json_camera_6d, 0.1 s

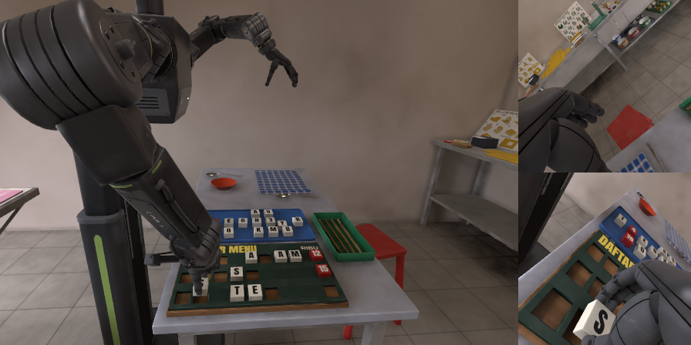R -129 241 596, -3 94 33, -9 -33 94, 31, tips 12 16 105, 20 60 105, 5 60 105, -9 36 47, -18 35 42. L 78 -314 963, -3 95 32, -99 0 -12, 81, tips 13 10 103, 18 -89 104, 3 -90 105, -11 -90 102, -24 -88 86. Base. Camera 482, 3 -95 -32
{"right": {"position": [-0.129, 0.241, 0.596], "rotation": [-0.995, 0.003, -0.097, -0.093, -0.331, 0.939], "gripper": 0.031, "thumb": [0.012, 0.016, 0.105], "index": [0.020, 0.060, 0.105], "middle": [0.005, 0.060, 0.105], "ring": [-0.009, 0.036, 0.047], "little": [-0.018, 0.035, 0.042]}, "left": {"position": [0.078, -0.314, 0.963], "rotation": [0.110, 0.325, -0.939, -0.993, 0.005, -0.115], "gripper": 0.081, "thumb": [0.013, 0.010, 0.103], "index": [0.018, -0.089, 0.104], "middle": [0.003, -0.090, 0.105], "ring": [-0.011, -0.090, 0.102], "little": [-0.024, -0.088, 0.086]}, "base": [0.000, 0.000, 0.000]}

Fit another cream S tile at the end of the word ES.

{"right": {"position": [-0.130, 0.246, 0.598], "rotation": [-0.996, 0.020, -0.091, -0.093, -0.330, 0.939], "gripper": 0.016, "thumb": [0.013, 0.032, 0.101], "index": [0.019, 0.051, 0.104], "middle": [0.005, 0.052, 0.102], "ring": [-0.009, 0.036, 0.047], "little": [-0.018, 0.035, 0.042]}, "left": {"position": [0.078, -0.314, 0.962], "rotation": [0.110, 0.324, -0.939, -0.993, 0.006, -0.114], "gripper": 0.081, "thumb": [0.013, 0.010, 0.103], "index": [0.018, -0.089, 0.104], "middle": [0.003, -0.090, 0.105], "ring": [-0.011, -0.090, 0.102], "little": [-0.024, -0.088, 0.086]}, "base": [0.000, 0.000, 0.000]}
